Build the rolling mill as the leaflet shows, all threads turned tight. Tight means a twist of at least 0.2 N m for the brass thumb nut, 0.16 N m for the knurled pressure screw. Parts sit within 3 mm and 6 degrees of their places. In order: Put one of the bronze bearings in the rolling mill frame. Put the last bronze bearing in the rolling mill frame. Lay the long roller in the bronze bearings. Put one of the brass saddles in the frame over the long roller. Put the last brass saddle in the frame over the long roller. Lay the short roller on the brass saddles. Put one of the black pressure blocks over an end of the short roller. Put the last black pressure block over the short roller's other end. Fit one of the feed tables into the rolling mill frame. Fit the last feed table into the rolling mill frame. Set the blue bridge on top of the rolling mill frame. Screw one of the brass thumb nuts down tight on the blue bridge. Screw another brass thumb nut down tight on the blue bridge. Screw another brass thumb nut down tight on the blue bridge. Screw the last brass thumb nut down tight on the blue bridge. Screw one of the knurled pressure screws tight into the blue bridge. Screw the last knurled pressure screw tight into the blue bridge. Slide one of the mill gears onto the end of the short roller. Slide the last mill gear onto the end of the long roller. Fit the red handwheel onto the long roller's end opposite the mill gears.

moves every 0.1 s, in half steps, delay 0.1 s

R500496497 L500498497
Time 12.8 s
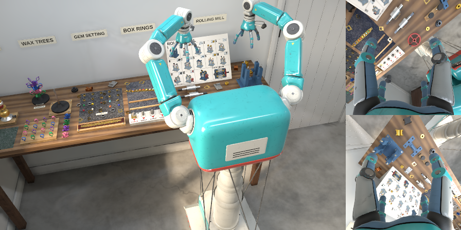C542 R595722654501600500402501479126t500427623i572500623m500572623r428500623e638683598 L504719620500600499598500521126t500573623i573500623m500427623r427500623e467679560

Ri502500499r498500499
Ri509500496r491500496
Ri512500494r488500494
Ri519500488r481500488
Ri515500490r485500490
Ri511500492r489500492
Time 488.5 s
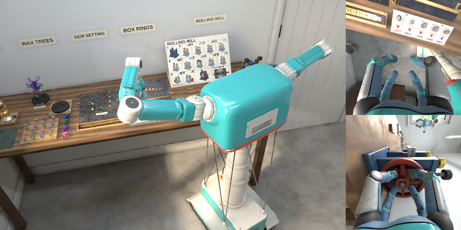C542 R635792673401502484487429569038t500474623i526500623m500525623r474500623e699734639 L442756572499600500536500593038t500525623i525500623m500474623r474500623e443712501

R570490512
R573476512
R565468512
R551472511
R535480506
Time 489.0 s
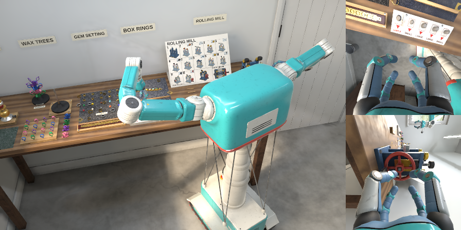C542 R653789677401502484487429570038t500474623i526500623m500525623r474500623e700733638 L442756572499600500536500593038t500525623i525500623m500474623r474500623e443712501

R517488502
hold
hold
hold
hold
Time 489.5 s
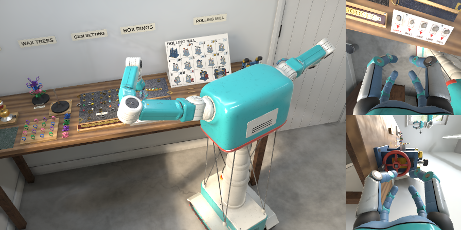C542 R658786677401502484487429570038t500474623i526500623m500525623r474500623e700732638 L442756572499600500536500593038t500525623i525500623m500474623r474500623e443712501

hold
R498500501
hold
hold
hold
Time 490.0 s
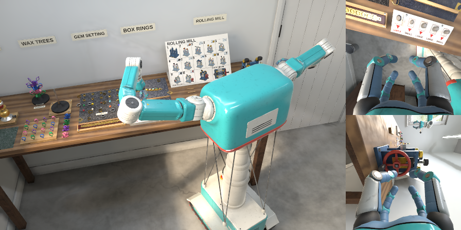C542 R657786678401502484487429570038t500474623i526500623m500525623r474500623e700732638 L442756572499600500536500593038t500525623i525500623m500474623r474500623e443712501

hold
hold
hold
hold
hold
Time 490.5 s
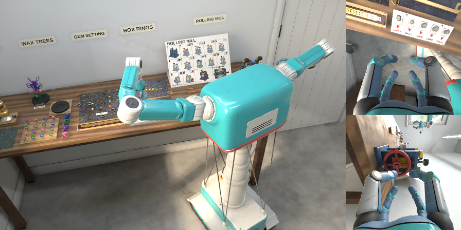C542 R657786678401502484487429570038t500474623i526500623m500525623r474500623e700732638 L442756572499600500536500593038t500525623i525500623m500474623r474500623e443712501

hold
hold
hold
hold
hold
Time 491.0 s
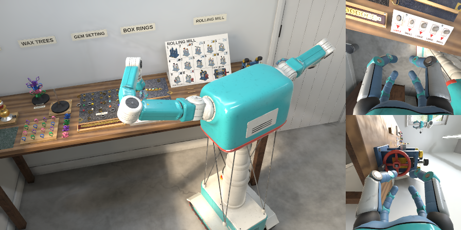C542 R657786678401502484487429570038t500474623i526500623m500525623r474500623e700732638 L442756572499600500536500593038t500525623i525500623m500474623r474500623e443712501

hold
hold
hold
hold
hold
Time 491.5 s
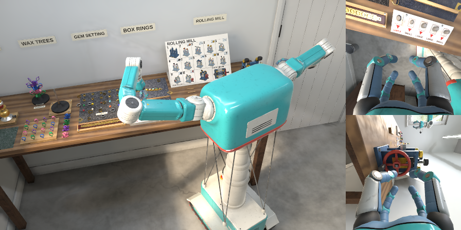C542 R657786678401502484487429570038t500474623i526500623m500525623r474500623e700732638 L442756572499600500536500593038t500525623i525500623m500474623r474500623e443712501

done
